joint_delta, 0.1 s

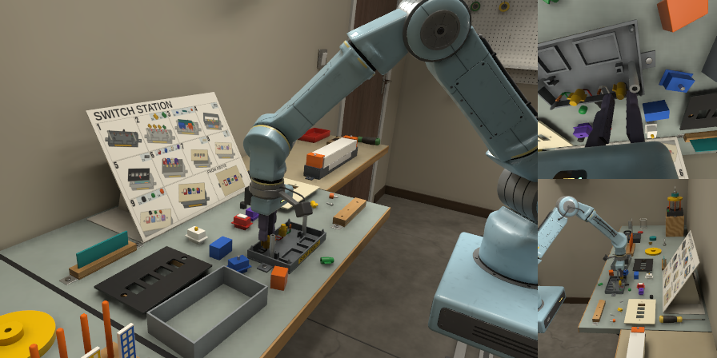R joints -44 41 -16 99 4 49 4, 506 289 54, 0 1 -100, -4 100 1, 18. Torso joints 525. Camera 125 903 437, 49 -80 -34, -84 -54 5

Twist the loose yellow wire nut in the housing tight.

R553488582509420484288500
